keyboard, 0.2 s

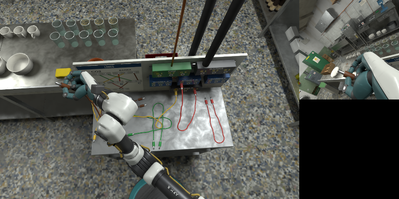R -283 536 250, -97 21 -10, -9 7 99, 2, tips 19 34 106, 18 58 108, 6 45 63, -10 43 56, -22 42 51. Base. Camera 2003, -1 93 36, 100 1 0

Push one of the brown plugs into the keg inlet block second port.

> d18 f20 k1 e2 l1 x2
